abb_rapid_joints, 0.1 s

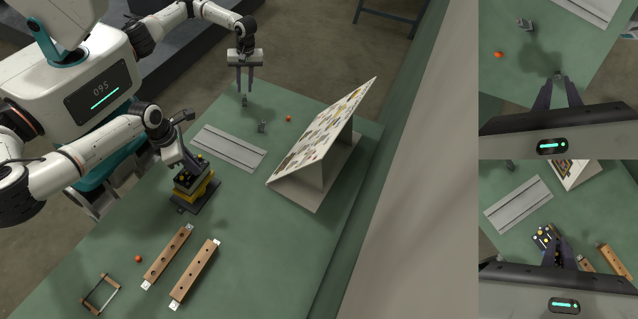R joints 111 20 -102 115 -90 64 51, 407 31 152, 25 25 -93, 71 -70 0, 12. L joints 116 101 -112 116 -93 96 -41, 309 484 95, 0 0 -100, -85 -53 0, 31. Torso joints 374. Base. Camera 782 -351 882, -31 52 -80, 86 52 1
T_ROB_R: MoveAbsJ [110.7,20.2,-101.8,114.8,-90.3,64.2,51.1], vmax, fine, tool0;
T_ROB_R: g_MoveTo 11.8;
T_ROB_L: MoveAbsJ [115.9,100.7,-111.5,116.3,-92.6,95.6,-41.3], vmax, fine, tool0;
T_ROB_L: g_MoveTo 31.1;
Set_torso [373.6];
Set_base [0.0,0.0,0.0];

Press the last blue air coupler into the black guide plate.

T_ROB_R: MoveAbsJ [110.0,19.5,-102.5,114.4,-90.7,64.1,51.1], vmax, fine, tool0;
T_ROB_R: g_MoveTo 6.1;
T_ROB_L: MoveAbsJ [115.9,100.5,-111.5,116.1,-92.4,95.7,-41.4], vmax, fine, tool0;
Set_torso [372.7];
Set_base [-0.1,0.0,0.0];
